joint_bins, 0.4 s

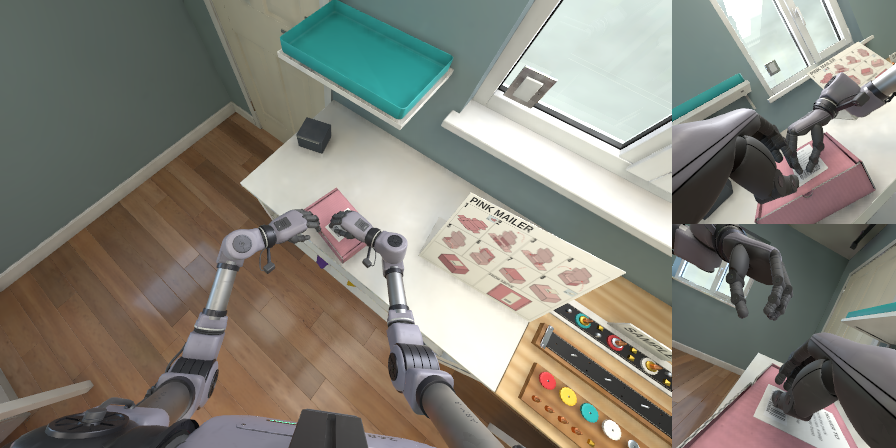R joints 9 -8 59 -103 55 88, 496 43 873, 16 59 -79, 53 62 58, 9, tips 16 37 123, 22 60 125, 5 61 126, -12 61 122, -31 62 109. L joints -5 14 99 -111 57 122, 441 110 959, 21 -40 -89, -63 64 -44, 26, tips 15 -26 124, 22 -67 125, 5 -67 125, -13 -68 122, -33 -68 109. Torso joints 637. Base. Head 7 69. Camera 215 7 1644, 36 4 -93, 12 -99 0

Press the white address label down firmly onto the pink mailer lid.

128 128 128 128 128 128 50 127 122 130 128 128 128 128 128 128 128 128 128 128 128 128 128 128 128 128 128 128 69 128 128 128 128 128 128 128 128 128 128 128 128 128 128 128 128 128 128 128 128 128
